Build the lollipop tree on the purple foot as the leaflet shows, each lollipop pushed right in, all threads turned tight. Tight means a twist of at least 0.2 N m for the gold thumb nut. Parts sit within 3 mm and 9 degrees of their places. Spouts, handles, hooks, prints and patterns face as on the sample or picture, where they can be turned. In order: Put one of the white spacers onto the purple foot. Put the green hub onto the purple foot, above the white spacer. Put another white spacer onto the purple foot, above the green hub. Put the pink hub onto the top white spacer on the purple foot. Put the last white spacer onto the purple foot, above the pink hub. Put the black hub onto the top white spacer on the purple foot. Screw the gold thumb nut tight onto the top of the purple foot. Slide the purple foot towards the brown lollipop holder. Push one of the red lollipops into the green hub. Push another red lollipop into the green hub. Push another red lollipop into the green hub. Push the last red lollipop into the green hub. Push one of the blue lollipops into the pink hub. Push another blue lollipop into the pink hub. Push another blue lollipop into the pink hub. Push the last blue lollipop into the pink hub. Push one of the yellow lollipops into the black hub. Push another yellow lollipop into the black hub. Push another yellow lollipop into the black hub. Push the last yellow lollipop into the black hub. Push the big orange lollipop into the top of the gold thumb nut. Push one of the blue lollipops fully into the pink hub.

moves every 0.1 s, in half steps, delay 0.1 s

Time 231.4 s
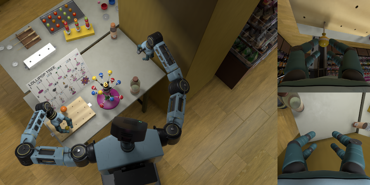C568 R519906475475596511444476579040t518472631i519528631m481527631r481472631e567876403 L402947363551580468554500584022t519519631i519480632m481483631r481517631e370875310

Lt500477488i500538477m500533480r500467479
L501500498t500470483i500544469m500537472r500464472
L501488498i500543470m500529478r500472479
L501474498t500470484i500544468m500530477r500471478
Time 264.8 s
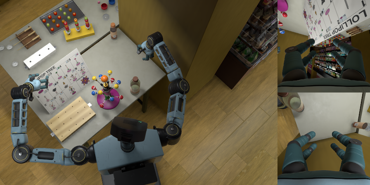C568 R518906474475596511443476579040t518472631i519528631m481527631r481472631e567876403 L368889419521570569403503526043t519530631i519470631m481471631r481529631e370867307

L462490480
hold
hold
hold
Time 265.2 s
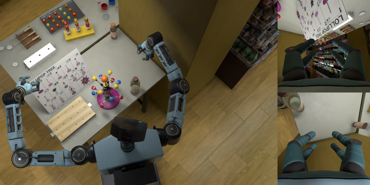C568 R518906475475596511443476579040t518472631i519528631m481527631r481472631e567876403 L359887415517567572403499524043t519530631i519470631m481471631r481529631e370867303

hold
hold
hold
L504496498
L506496499
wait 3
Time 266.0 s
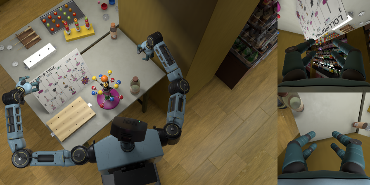C568 R518906475475596511443476579040t518472631i519528631m481527631r481472631e567876403 L359887415517567572403499523043t519530631i519470631m481471631r481529631e370867303

hold
hold
hold
hold
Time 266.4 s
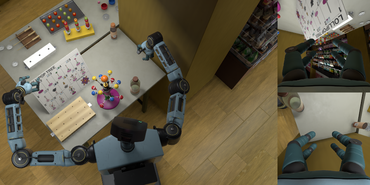C568 R518906475475596511444476579040t518472631i519528631m481527631r481472631e567876403 L359887415517567572403499523043t519530631i519470631m481471631r481529631e370867303

hold
hold
hold
hold
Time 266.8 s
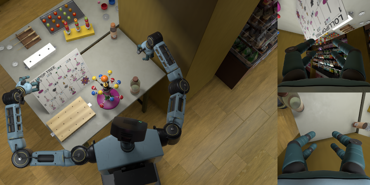C568 R518906475475596511444476579040t518472631i519528631m481527631r481472631e567876403 L359887415517567572403499523043t519530631i519470631m481471631r481529631e370867303

done
